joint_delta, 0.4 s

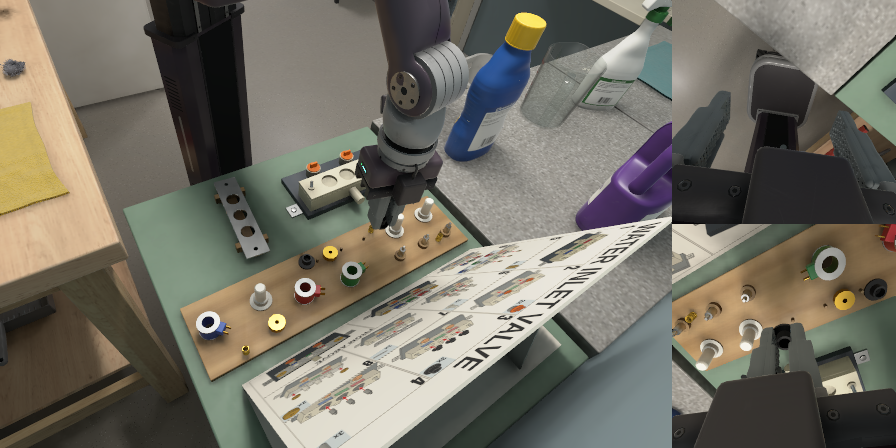R joints 19 49 25 70 0 36 24, 507 -344 93, 1 0 -100, -68 -73 0, 14. L joints -22 29 14 107 0 30 22, 410 49 186, 0 0 -100, 0 -100 0, 94. Torso joints 835. Base. Camera 580 -714 536, -22 57 -79, 87 49 11

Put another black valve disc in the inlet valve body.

R450352597684502373548486 L500500500500500500500500 B500500500
